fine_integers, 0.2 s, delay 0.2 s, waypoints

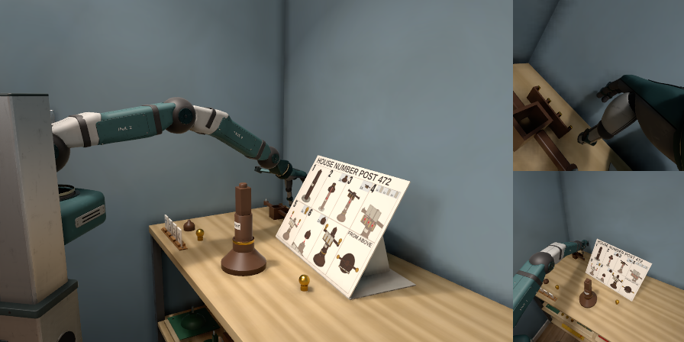R 688 -539 912, 22 -19 -96, 71 -64 29, 81, tips 15 -1 125, 21 94 125, 4 94 126. Base. Camera -691 -610 1278, 97 16 -19, 17 -99 0
68830,-53948,91190,26185,11735,1734,8062,1519,-122,12451,2110,9438,12537,387,9441,12566,0,0,0

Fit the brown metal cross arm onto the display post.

68761,-54009,90964,26154,11742,1774,8117,1523,-130,12450,2106,9525,12533,390,9463,12555,1,-1,-2
